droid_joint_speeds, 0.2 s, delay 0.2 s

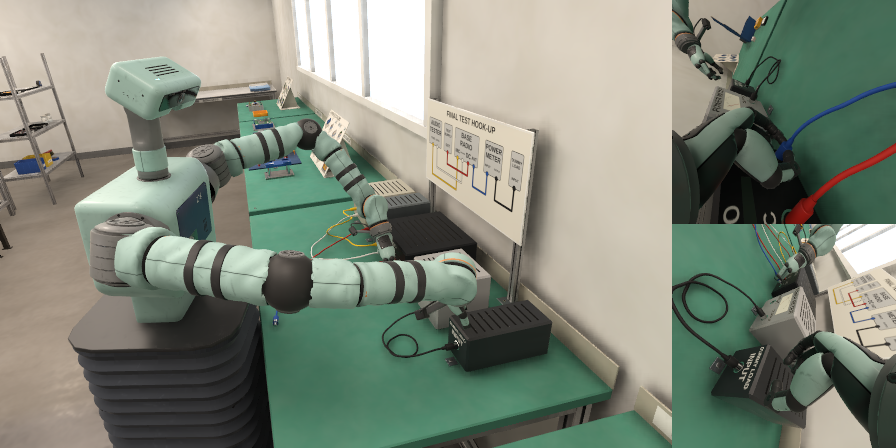R joints 85 37 -88 45 -55 55 73, 664 -118 978, 35 5 -93, 0 100 5, 16, tips 14 20 91, 14 59 92, 5 37 62. L joints 96 56 -129 85 0 21 60, 539 221 887, 22 5 -97, -21 98 0, 4, tips 15 -27 90, 15 -48 91, 6 -38 52. Torso joints 296. Base. Camera 465 -870 1553, -6 91 -42, 100 4 -7

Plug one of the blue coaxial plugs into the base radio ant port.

[0.00, 0.00, 0.00, 0.00, 0.00, 0.00, 0.00, 0.81, 0.000, 0.000, 0.000, 0.000, 0.000, 0.000, 0.000, 0.000, 0.000, 0.00, -0.02, 0.00, -0.05, 0.00, 0.03, 0.00, 1.00, 0.000, 0.000, 0.000, 0.000, 0.000, 0.000, 0.000, 0.000, 0.000, 0.000, 0.000, 0.000, 0.00]
